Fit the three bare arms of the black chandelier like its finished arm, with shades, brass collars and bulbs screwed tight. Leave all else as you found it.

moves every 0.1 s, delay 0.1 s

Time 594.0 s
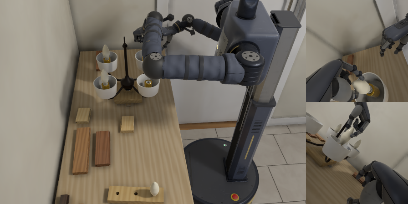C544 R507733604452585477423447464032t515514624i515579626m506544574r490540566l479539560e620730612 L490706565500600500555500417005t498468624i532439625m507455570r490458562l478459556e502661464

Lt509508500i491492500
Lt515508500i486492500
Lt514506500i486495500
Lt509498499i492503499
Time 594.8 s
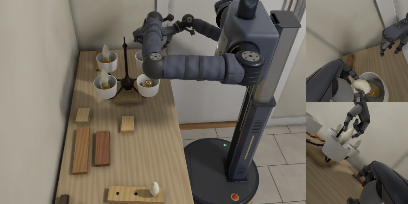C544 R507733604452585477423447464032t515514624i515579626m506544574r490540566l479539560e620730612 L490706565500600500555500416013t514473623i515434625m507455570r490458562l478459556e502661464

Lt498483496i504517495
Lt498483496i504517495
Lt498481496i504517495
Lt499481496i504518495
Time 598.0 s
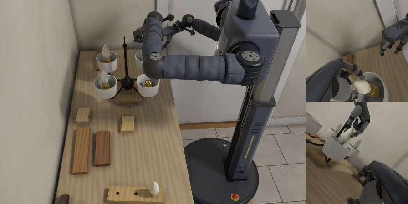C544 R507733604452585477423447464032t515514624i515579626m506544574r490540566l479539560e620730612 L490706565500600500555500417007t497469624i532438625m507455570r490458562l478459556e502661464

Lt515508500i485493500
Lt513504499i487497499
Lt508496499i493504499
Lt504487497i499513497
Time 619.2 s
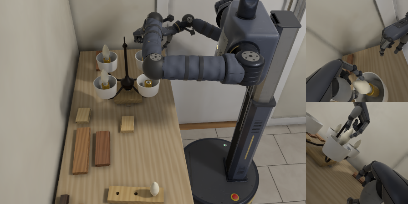C544 R507733604452585477423447464032t515514624i515579626m506544574r490540566l479539560e620730612 L490707565500600500555500416005t498467624i531439625m507455570r490458562l478459556e502662464

Lt508508500i493492500
Lt514508500i486492500
Lt515507500i485494500
Lt510500499i490501499
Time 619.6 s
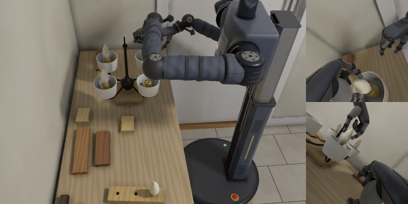C544 R507733604452585477423447464032t515514624i515579626m506544574r490540566l479539560e620730612 L490707565500600500555500417018t508475624i522431625m507455570r490458562l478459556e502662464

Lt505490498i497510498
Lt502483496i501517496
Lt498483496i502518496
Li503516496
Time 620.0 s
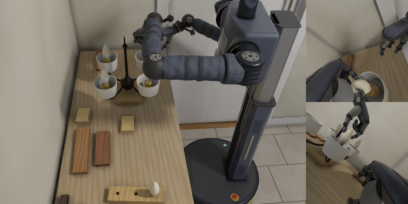C544 R507733604452585477423447464032t515514624i515579626m506544574r490540566l479539560e620730612 L490707565500600500555500417013t514473623i515434625m507455570r490458562l478459556e502662464

Lt498484496i504516495
Lt498483496i504517495
Lt499482496i504517495
Lt499481496i503517495
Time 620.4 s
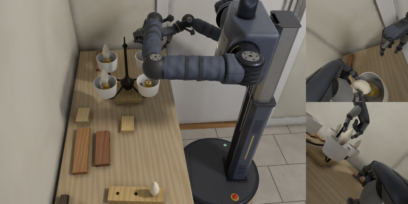C544 R507733604452585477423447464032t515514624i515579626m506544574r490540566l479539560e620730612 L490707565500600500555500416012t509472624i519435625m507455570r490458562l478459556e502662464

Lt500480496i502518494
Li501518495
Lt504481497i500518495
Lt497498501i504503500
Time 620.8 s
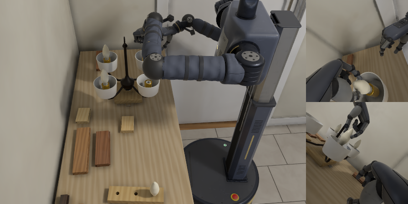C544 R507733604452585477423447464032t515514624i515579626m506544574r490540566l479539560e620730612 L490707565500600500555500416005t502467623i527438625m507455570r490458562l478459556e502662464

Lt496501501i503500500
Lt495503500i504498500
Lt498504500i501497500
Lt505507500i496494500
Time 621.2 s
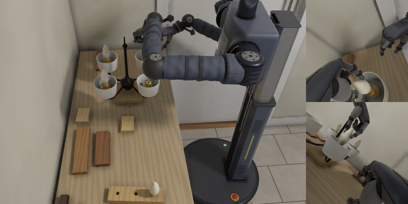C544 R507733604452585477423447464032t515514624i515579626m506544574r490540566l479539560e620730612 L490707565500600500555500417006t497468624i532438626m507455570r490458562l478459556e502662464

Lt512508500i489492500
Lt516507500i485493500
Lt512503499i488498499
Lt507495498i494506498
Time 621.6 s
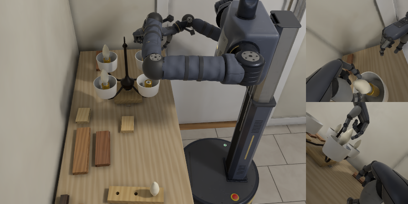C544 R507733604452585477423447464032t515514624i515579626m506544574r490540566l479539560e620730612 L490707565500600500555500417019t511476624i519430626m507455570r490458562l478459556e502662464

Lt503486497i499515497
Lt502482496i502518496
Lt498484496
Li503516495
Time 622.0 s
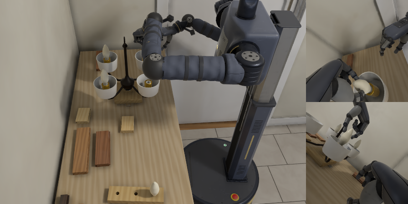C544 R507733604452585477423447464032t515514624i515579626m506544574r490540566l479539560e620730612 L490707565500600500555500416013t515472623i515435625m507455570r490458562l478459556e502662464

Lt497484496i504516495
Lt497483496i504517495
Lt497481496i504517495
Lt498481496i504518495
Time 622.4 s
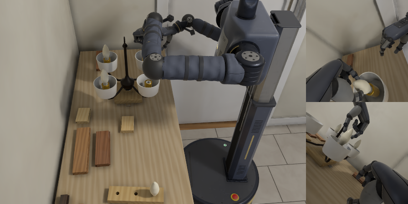C544 R507733604452585477423447464032t515514624i515579626m506544574r490540566l479539560e620730612 L490707565500600500555500417012t511472624i519435625m507455570r490458562l478459556e502662464

Lt498480496
Lt499480496i501519494
Lt500480496i498519494
Lt492497499i504503499
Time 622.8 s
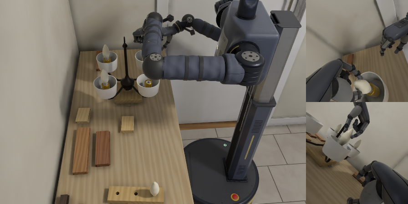C544 R507733604452585477423447464032t515514624i515579626m506544574r490540566l479539560e620730612 L490707565500600500555500417008t507469625i527438625m507455570r490458562l478459556e502662464

Lt491499499i505499500
Lt492500499i504497500
Lt500505499i499494500
Lt508508500i491492500
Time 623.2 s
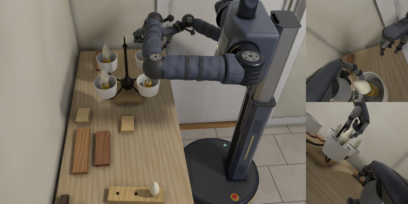C544 R506733604452585477423447464032t515514624i515579626m506544574r490540566l479539560e620730612 L490707565500600500555500417007t498469624i532438625m507455570r490458562l478459556e502662464

Lt515508500i486492500
Lt514506500i486495500
Lt509498499i492503499
Lt504489498i497512498
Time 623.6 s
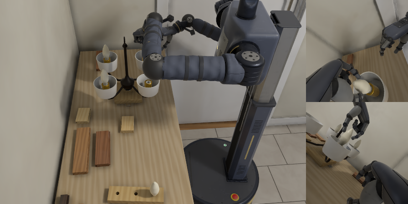C544 R507733604452585477423447464032t515514624i515579626m506544574r490540566l479539560e620730612 L490707565500600500555500416020t513477624i517429625m507455570r490458562l478459556e502662464

Lt502482496i501518496
Lt498483496i502517496
Li503516496
Lt498484496i504516495
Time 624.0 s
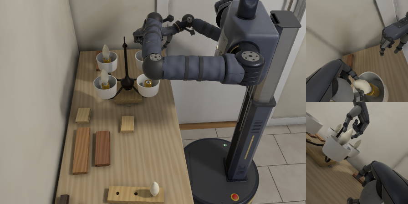C544 R507733604452585477423447464032t515514624i515579626m506544574r490540566l479539560e620730612 L490707565500600500555500417012t513472624i516435625m507455570r490458562l478459556e502662464

Lt498483496i505517495
Lt497482496
Lt496481496i504518495
Lt496480496
Lt496479496i502519495
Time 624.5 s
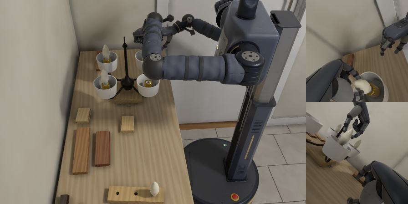C544 R507733604452585477423447464032t515514624i515579626m506544574r490540566l479539560e620730612 L490707565500600500555500417011t512471625i523436626m507455570r490458562l478459556e502662464

Lt497479496i499518495
Lt500484497i499514496
Lt496490498i500506498
Lt490497498i504498500
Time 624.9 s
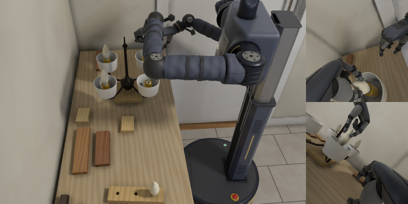C544 R507732604452585477423447464032t515514624i515579626m506544574r490540566l479539560e620730612 L491707565501600500555500417006t509470626i528442625m507455570r490458562l478459556e502662464

Lt487499498i504495500
Lt493502498i501493500
Lt505507499i494491500
Lt514508499i487491500
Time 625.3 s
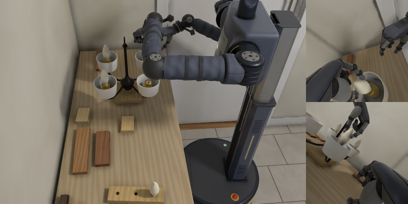C544 R506733604452585477423447464032t515514624i515579626m506544574r490540566l479539560e620730612 L490707565500600500555500417009t498470624i531437625m507455570r490458562l478459556e502662464

Lt515507500i485494500
Lt499499500i501501500
Lt503501501i498500501m500501504r500501503l500500501
Lt504501500i497499500m499501504r500502504l500500502
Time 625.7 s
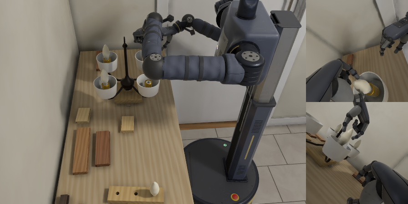C544 R507733604452585477423447464032t515514624i515579626m506544574r490540566l479539560e620730612 L490707565500600500555500416018t509476624i522431625m507455570r490458562l478459556e502662464

Lt506504500i494497500m499501504
L501493500t503508500i496492500
L500485500l501502502
L500474499
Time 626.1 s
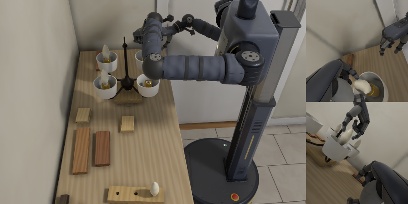C544 R507733604452585477423447464032t515514624i515579626m506544574r490540566l479539560e620730612 L490705565500600500555500416026t515481624i516425626m506456574r490460566l478459558e502660464

L501466497l500501501
L503465487500495500500t500501500l500500501
L506469474500489500500
L509473462500485500500e505478471
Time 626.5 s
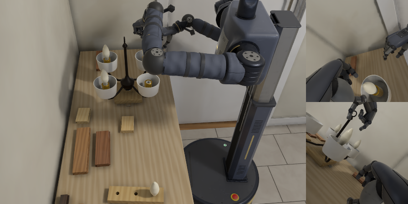C544 R507733604452585477423447464032t515514624i515579626m506544574r490540566l479539560e620730612 L491691561500600500559500420030t515484624i515422626m506456574r490460566l478461559e503652459

L509476454500483500500e508477465
L506479451500482500500
L501481450500483500500
L495484452499484503500
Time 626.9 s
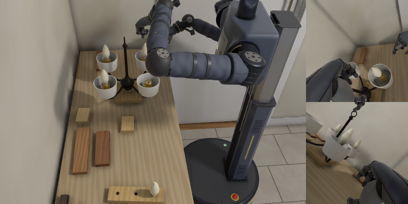C544 R507733604452585477423447464032t515514624i515579626m506544574r490540566l479539560e620731612 L494681541499600501578501437030t515484624i515422626m506456574r490460566l478461560e507645443

L490487454497484506500
L484489455496485509500
L479490454496486510500
L477491453496487509500e516494470
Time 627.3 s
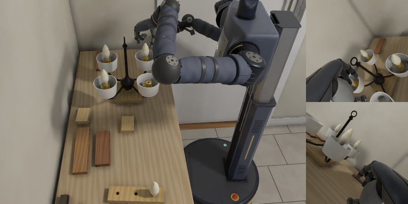C544 R507733604452585477423447464032t515514624i515579626m506544574r490540566l479539560e620731612 L488675521489599497590509457030t515484624i515422626m506456574r490460566l478461560e513642429

L476492453496487509500e517494472
L478493453496487510500
L481493452497487510500
L486494450497487509500
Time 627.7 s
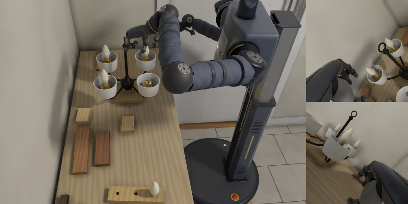C544 R507733604452585477423447464032t515514624i515579626m506544574r490540566l479539560e620730612 L478672499476596488595520475030t515484624i515422626m506456574r490460566l478461560e521641417

L490496449497488509500
L495497448497489507500e526506469
L499498447499491504500e532507467
L503498446501494500500
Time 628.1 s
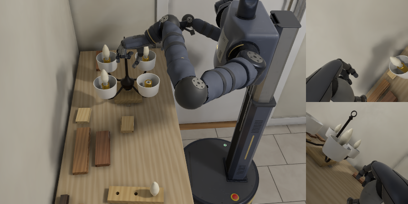C544 R507733604452585477423447464032t515514624i515579626m506544574r490540566l479539560e620730612 L474670476468593480595531491030t515484624i515422626m506456574r490460566l478461560e533644403

L506500446503497495500
L509501446504499493500
L512501447504499493500
L515501448504499493500
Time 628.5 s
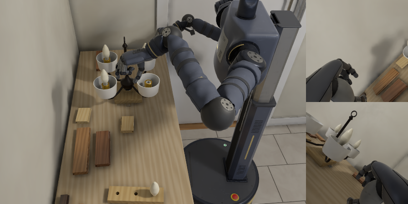C544 R507733604452585477423447464032t515514624i515579626m506544574r490540566l479539560e620730612 L478670452475595483597525496030t515484624i515422626m506456574r490460566l478461560e553652389

L517502449505499494500
L518503450505499494500
L519504449504499494500
L520504449503499494500
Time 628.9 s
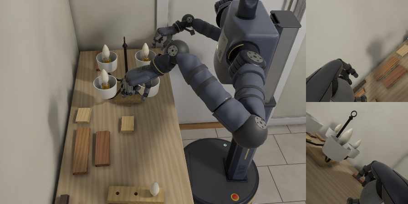C544 R507733604452585477423447464032t515514624i515579626m506544574r490540566l479539560e620730612 L486671430484598490599516499030t515484624i515422626m506456574r490460566l478461560e574659383

L520504450504499494500
L519505451504499493500
L519508451504499493500e527512501
L517518455504498494500e526513502
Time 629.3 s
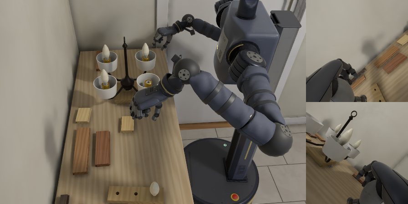C544 R507733604452585477423447464032t515514624i515579626m506544574r490540566l479539560e620731612 L495674408494600496600506501030t515484624i515422626m506456574r490460566l478461560e589665382

L515529460503498495500e526512503
L511540472502498497500e525510504
L507549484500497499500
L503553493499497500500
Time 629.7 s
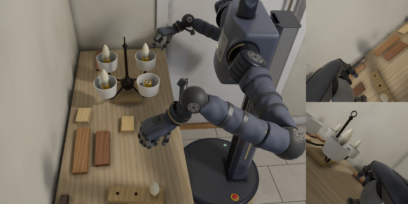C544 R507733603452585477423447464032t515514624i515579626m506544574r490540566l479539560e620730612 L502688393500600501600500504030t515484624i515422626m506456574r490460566l478461560e601669384

L501553498500498500500
L500553500500498500500e511501502
Re500501501 L500553500500497500500e507502502
L501547501500497500500e503501501
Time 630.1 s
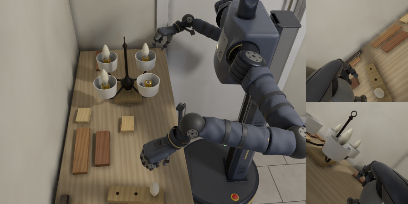C544 R507733604452585477423447464032t515514624i515579626m506544574r490540566l479539560e620731612 L502712392501600500600499508030t515484624i515422626m506456574r490460566l478461560e605670385

L500539501500498501500e502497500
L501531501e498500500
L500521500
L499511500
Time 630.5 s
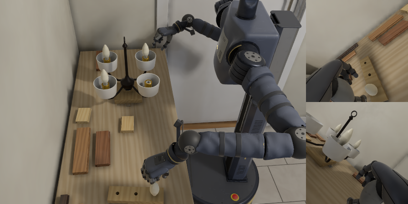C544 R507733604452585477423447464032t515514624i515579626m506544574r490540566l479539560e620730612 L502728392500600500599500510030t515484624i515422626m506456574r490460566l478461560e605669385

L500504500500499500500
hold
hold
L501505500t500497500i500503500
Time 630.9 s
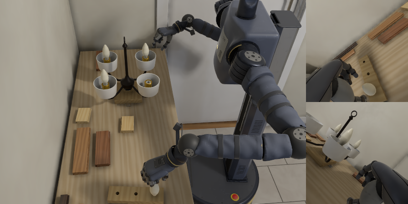C544 R507733604452585477423447464032t515514624i515579626m506544574r490540566l479539560e620730612 L502730392500600500599500511030t515484624i515422626m506456574r490460566l478461560e605669385

L500511500t500496499i500505499m500500499l501500499
L500516500t500498500i500502500m501500500l501500500
L499518500
L500518500m500500501
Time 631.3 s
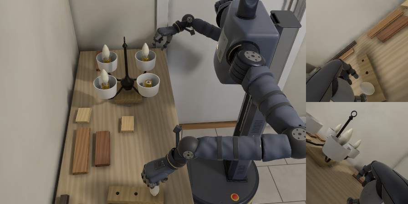C544 R507733604452585477423447464032t515514624i515579626m506544574r490540566l479539560e620730612 L502735392500600501599500511026t515482624i515425625m506456574r490460566l479461559e603668384

L500516500
L500512500
L500509500
L500505500
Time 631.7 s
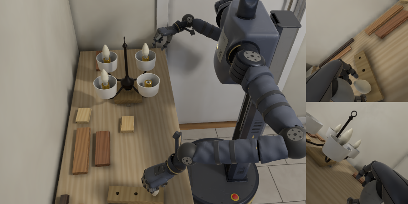C544 R507733604452585477423447464032t515514624i515579626m506544574r490540566l479539560e620730612 L502742392500600501599500511027t515482624i515424626m506456575r490460566l479461560e601668384

hold
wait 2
Lt500495500i500506500
hold
Lt500495500i500507500
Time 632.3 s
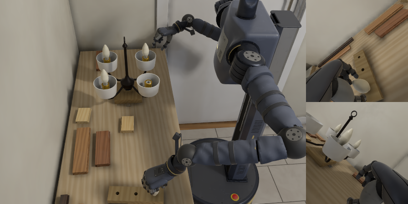C544 R507733604452585477423447464032t515514624i515579626m506544574r490540566l479539560e620730612 L502743392500600500599500511023t515480624i515427626m506456575r490460566l479461560e601668384

Lt500496500i500507500
Lt500496500i500507500
Lt500496500i500507500
Lt500498500i500504499
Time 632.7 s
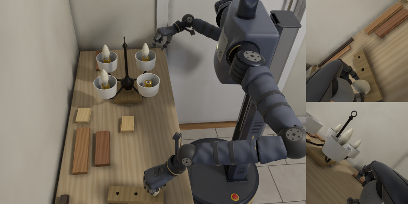C544 R507733604452585477423447464032t515514624i515579626m506544574r490540566l479539560e620730612 L502743392500600500599500511016t515476625i515434626m506456575r490460566l479461560e601668384

Lt500492498i501509497m500500498r500499499l500500499
Lt501487496i502513495m500500497r500500497l500500497
Lt501484496i502514496m500500497
Li502514496m500500497r500500497l501500497
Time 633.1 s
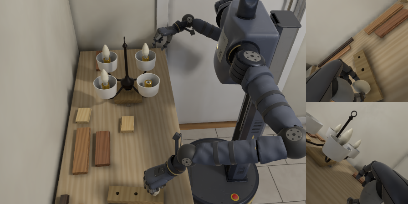C544 R507733604452585477423447464032t515514624i515579626m506544574r490540566l479539560e620730612 L502743392500600500599500511014t515476624i515436625m506456573r490460564l479461558e601668384

Lm500500497r500500497l501499498
L500495500m500500497r500500497l501499498
L500487500m500500497r500500497l500500498
L500477501e507505502
